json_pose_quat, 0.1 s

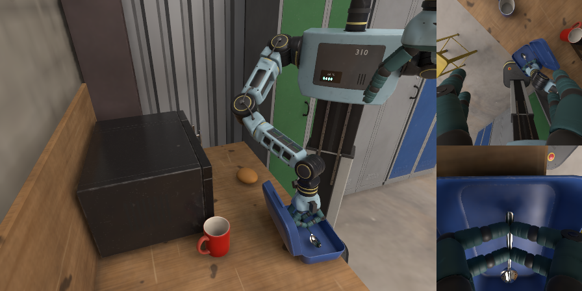R 424 -16 16, 8 6 -99, -62 78 0, 0, tips 19 -7 109, 19 8 109, -19 7 108, -19 -7 108. L 559 129 522, 0 0 -100, 0 -100 0, 112, tips 19 66 131, 19 -66 131, -19 -66 131, -19 66 131. Camera 1085 33 675, -76 -42 -49, -47 88 -3
{"right": {"position": [0.424, -0.016, 0.016], "rotation": [0.048, -0.327, 0.944, 0.017], "gripper": 0.000, "thumb": [0.019, -0.007, 0.109], "index": [0.019, 0.008, 0.109], "middle": [-0.019, 0.007, 0.108], "ring": [-0.019, -0.007, 0.108]}, "left": {"position": [0.559, 0.129, 0.522], "rotation": [0.000, -1.000, 0.000, 0.001], "gripper": 0.112, "thumb": [0.019, 0.066, 0.131], "index": [0.019, -0.066, 0.131], "middle": [-0.019, -0.066, 0.131], "ring": [-0.019, 0.066, 0.131]}}

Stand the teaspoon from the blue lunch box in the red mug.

{"right": {"position": [0.421, -0.012, 0.064], "rotation": [0.047, -0.327, 0.944, 0.017], "thumb": [0.019, -0.005, 0.107], "index": [0.019, 0.004, 0.107], "middle": [-0.019, 0.004, 0.106], "ring": [-0.019, -0.004, 0.105]}, "left": {"position": [0.558, 0.129, 0.522], "rotation": [0.001, -1.000, 0.000, 0.001]}}
